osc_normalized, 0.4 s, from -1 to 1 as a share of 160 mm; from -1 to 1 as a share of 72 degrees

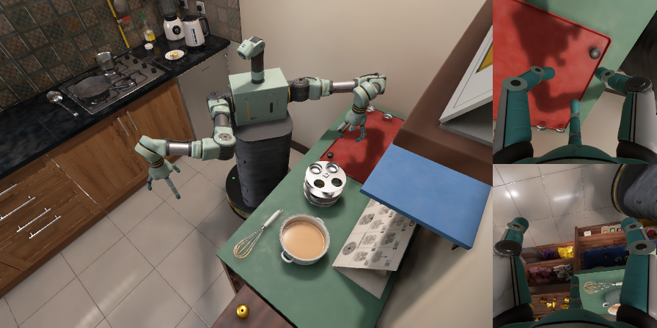R 426 -484 189, 0 0 -100, 0 100 0, 142, tips 0 -82 147, 71 41 147, -71 41 147. L 316 393 183, 0 0 -100, -5 -100 0, 69, tips 0 43 146, 37 -21 146, -37 -21 146. Base. Camera 1110 -201 1069, -63 6 -77, 17 98 -6

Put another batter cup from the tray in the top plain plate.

[0.000, 0.000, 0.000, 0.000, 0.000, 0.000, -1.00, 0.000, 0.000, 0.000, 0.000, 0.000, 0.000, 0.000, 0.000, 0.000, -0.303, 0.504, -0.115, 0.002, -0.004, 0.114, 0.02, 0.000, 0.000, 0.000, 0.000, 0.000, 0.000, 0.000, 0.000, 0.000, 0.000, 0.000, 0.000]
